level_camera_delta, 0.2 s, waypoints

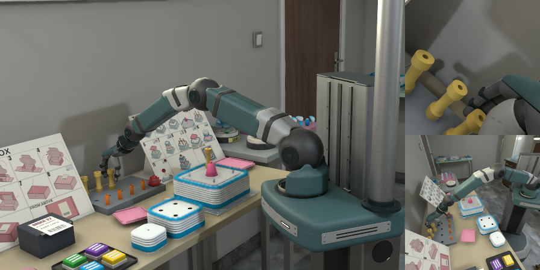R -367 578 1688, -11 99 9, -75 -14 65, 33, tips 15 23 125, 24 71 125, 7 71 126. Base. Camera 1413, -1 25 97, 100 5 0

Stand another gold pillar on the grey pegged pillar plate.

R500506500500500500476t500512500i500487500m500486500 B500500500
